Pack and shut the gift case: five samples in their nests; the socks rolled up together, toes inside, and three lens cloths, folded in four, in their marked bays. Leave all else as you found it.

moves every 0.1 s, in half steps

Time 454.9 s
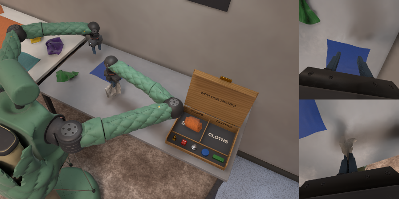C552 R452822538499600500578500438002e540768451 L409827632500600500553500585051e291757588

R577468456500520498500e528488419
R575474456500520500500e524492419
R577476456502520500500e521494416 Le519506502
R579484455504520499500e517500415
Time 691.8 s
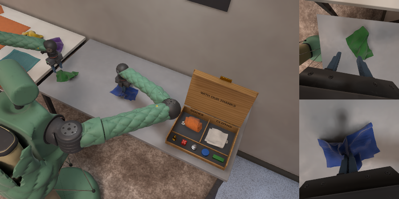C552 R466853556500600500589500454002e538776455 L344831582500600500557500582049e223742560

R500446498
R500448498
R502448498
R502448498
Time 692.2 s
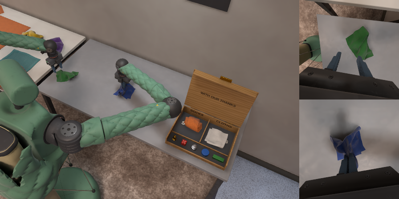C552 R466842556500600500589500454002e539772454 L344831582500600500557500582049e223742560

R502450498
R500456498
R502466498
R502476498
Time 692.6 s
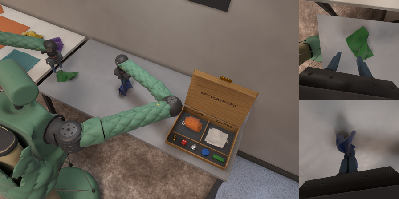C552 R466834556501600500589499454002e539768453 L344831582500600500557500582049e223742560

hold
R500494498
hold
hold
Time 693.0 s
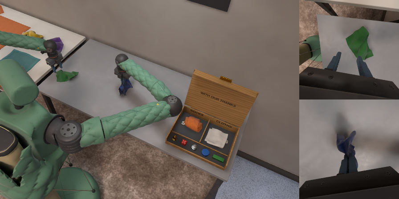C552 R465833556500600500589500454002e539768453 L344831582500600500557500582049e223742560

hold
hold
R503498495
R505498495
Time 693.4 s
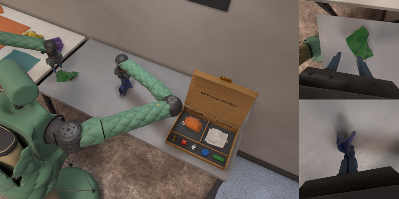C552 R466833555500600500589499454002e539768453 L344831582500600500557500582049e223742560

hold
hold
hold
hold
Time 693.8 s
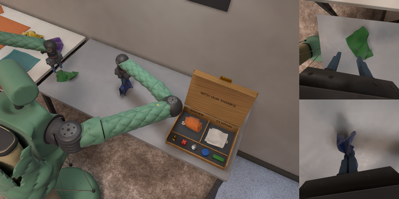C552 R466833555500600500589500454002e539768453 L344831582500600500557500582049e223742560

hold
hold
hold
hold
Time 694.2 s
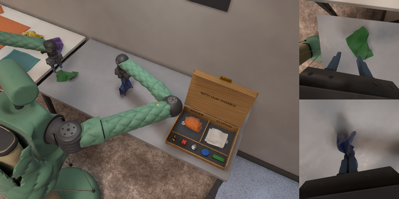C552 R466833555500600500589500454002e539768453 L344831582500600500557500582049e223742560

R506488491500502502500
R514478481500506502500
R524464468500510500500e511484473 Le512498508
R532454459500512500500
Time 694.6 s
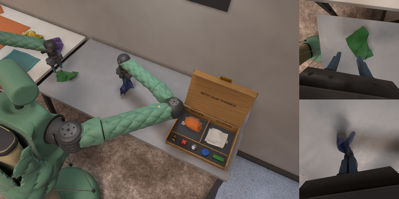C552 R469830552500600500587500450002e541766448 L344831582500600499557500582049e223742560

R539448453500514500500
R545452450500514500500
R552458446500516500500
R558466445500516500500
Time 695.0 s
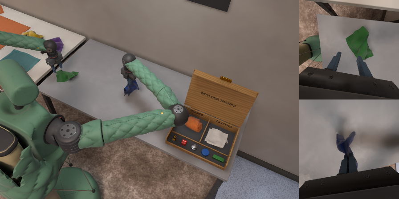C552 R479820541500600500580500441002e545762435 L344831582500600500557500582049e224742560

R560474445502520500500e516496427
R562478446506524499500e513494424
R563484448508524498500
R565488448506524501500
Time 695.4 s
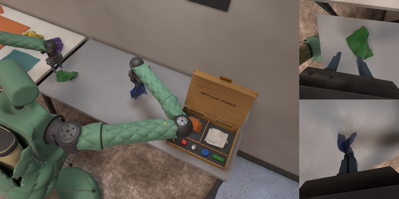C552 R492816530501600504570503429002e548761417 L344831582500600500557500582049e224742560

R567490449506522501500
R567490447506522499500
R565492448506520499500
R565492450506520499500
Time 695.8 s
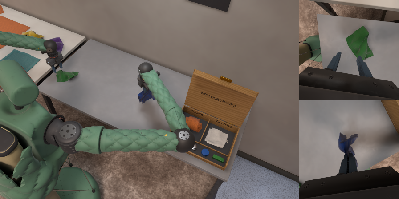C552 R506814520501600509558506419002e549763399 L344831582500600500557500582049e224742560

R567492449506520499500
R565492450506520499500e494502430
R565492448506522499500e492502430
R565490450506522499500e491506435
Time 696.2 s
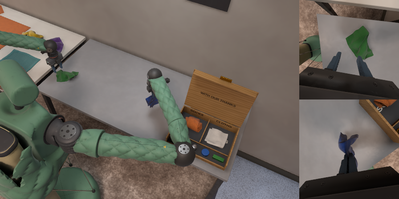C552 R520813509504599513545510411002e547764381 L344831582500600500557500582049e224742560

R565492450504520499500e489506437 L498498498
R565492450504520499500
R565490450506520499500
R565492450506520499500
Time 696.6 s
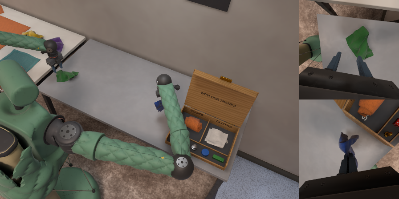C552 R535812499506599516532513406002e544766366 L344830582500600500557500582049e224742560

R563492450506520499500
R565492450506522499500
R568492451506522499500
R570496455506522499500
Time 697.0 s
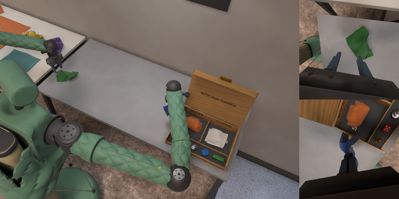C552 R547812490508598518519517403002e540767353 L344830582500600500557500582049e224742560

R569498459506520499500
R573498460508520498500
R572500465508520500500
R573504467508518500500
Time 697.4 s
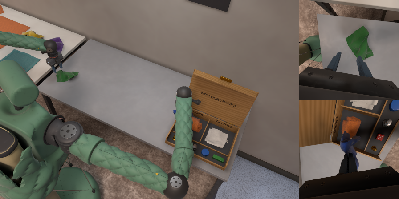C552 R565812481511597523503522403002e536768345 L344830582500600500557500582049e224742560

R574506471511518502500
R576506474511518502500e494506489
R577508478510518500500e497510496 Le507504507
R578512480510516500500
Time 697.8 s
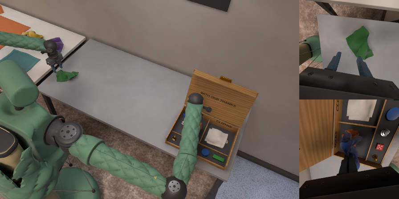C552 R581815476513595528491529405002e534769341 L344830582500600500557500582049e224743560

R578510482510516500500
R578514482511518502500
R580512483511518502500
R578510484510518500500
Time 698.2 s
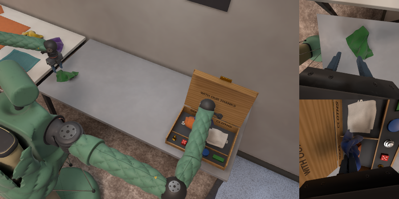C552 R598818473515593533479536409002e534769340 L344830582500600500557500582049e224743560

R576512482510518500500
R578512482510518500500
R578512482510516500500
R578512484511516502500
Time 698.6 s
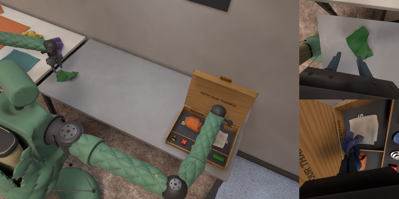C552 R613821469518591537469541414002e535769342 L344830582500600500557500582049e224743560

R572510485511516502500
R567508486508516500500
R549504488506512499500
R535502491504508499500
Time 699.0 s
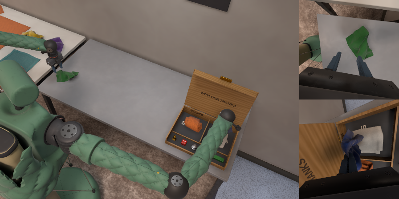C552 R628824466521589541460546421002e536769345 L344831582500600500557500582049e224743560

R515498495
R504496497502502500500
hold
hold
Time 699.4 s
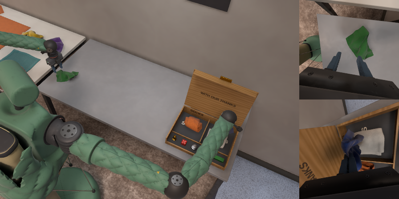C552 R630824466522588541459547422002e536769346 L344830582500600500557500582049e223743560

hold
hold
R496494501
R494494501
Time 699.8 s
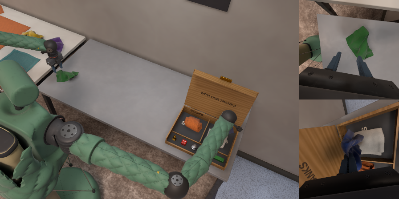C552 R629824466522588541459547422002e537769346 L344830582500600500557500582049e224743560

R494494501
hold
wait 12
R499496504
R502498510498500500500
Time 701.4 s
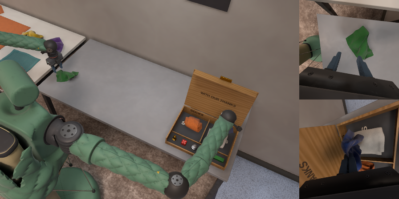C552 R629824467522588541459547422002e537769346 L344830582500600500557500582049e224743560

R506502517
R509504525496500503500
R512504526
R512504528496500501500
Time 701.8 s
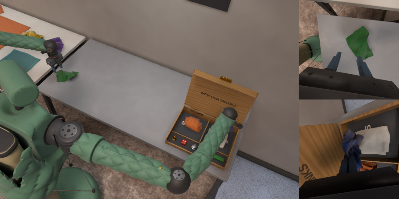C552 R632826472520590540458544421002e539768352 L344831582500600500557500582049e224743560

R511508524496500501500
R508512521496500501500
R501518506
R491518488
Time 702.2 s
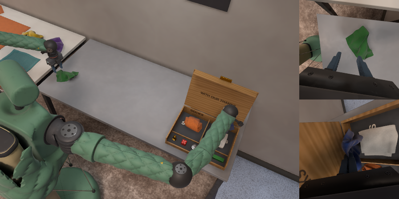C552 R634829476520591537458542420002e541769358 L344831582500600500557500582049e223743560

R485512475502500500500
R481506469
R481504467504500499500
R481504469
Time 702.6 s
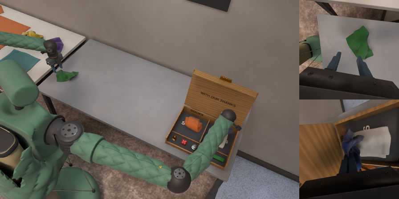C552 R631832470520590539458543420002e539769352 L344830582500600500557500582049e223743560

R483506469504500499500
R482508471
R484508471504500497500e487506478
R485506477e492510483 Le509496506
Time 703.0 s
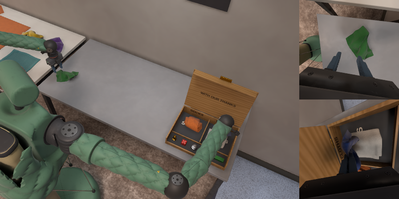C552 R628835464521589541459546421002e536769345 L344830582500600500557500582049e223743560

R487504478
R492498489502500500500
R494500493
hold
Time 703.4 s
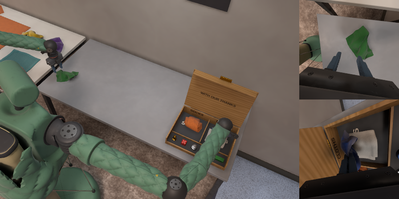C552 R626836461522588541459547422002e534770341 L344830582500600500557500582049e224742560

hold
hold
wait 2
R495500495
R492504491502500498500
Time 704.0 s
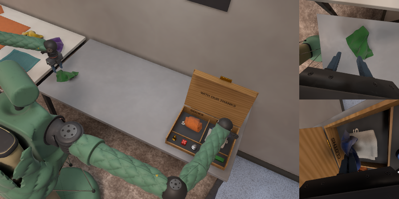C552 R626836461522588541459547422002e534770341 L344830582500600500557500582049e224742560

R490508484505500497500
R488512480505500497500
R485514479507500496500
R485516479507500496500
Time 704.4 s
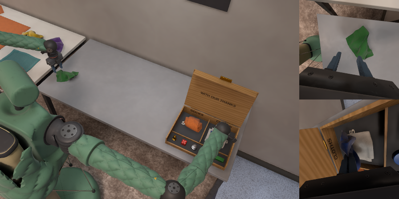C552 R624839457524586545460550423002e532770336 L344830582500600500557500582049e224742560

R487518478507500496500
R488522482507500496500
R488524482507500496500
R488522482507500496500
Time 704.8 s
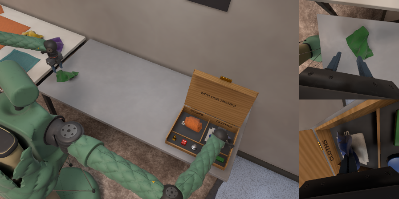C552 R622845453526583549461555426002e529770331 L344830582500600500557500582049e224742560

R489522486507500496500
R491524486507500496500
R493526487505500497500
R494524491505500497500e500506502
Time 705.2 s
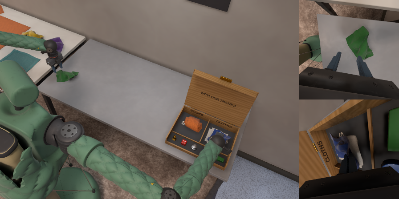C552 R621850451528580553463560429002e527770329 L344830582500600500557500582049e224742560

R495518495e503506505
R497510496e504506507
R498502498
hold
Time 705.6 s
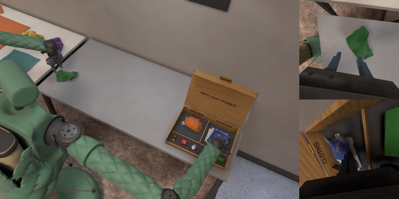C552 R620854450528579554463561430002e527771328 L344830582500600500557500582049e224742560

hold
hold
hold
R498494498502500500512
R498492498502500500521
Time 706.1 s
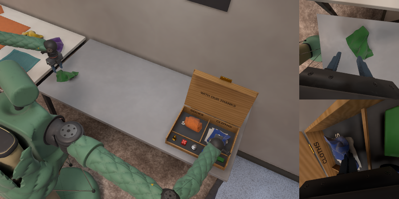C552 R620854450528579554463561430010e527771328 L344830582500600500557500582049e224742560

R498490498
R496488499
R493488493
R489486486
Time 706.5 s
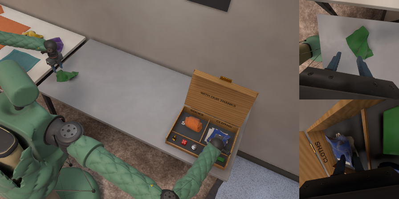C552 R620852449528579555463561430023e526771327 L344830582500600500557500582049e224742560

R487482478
R484476473
R484468471
R481462469
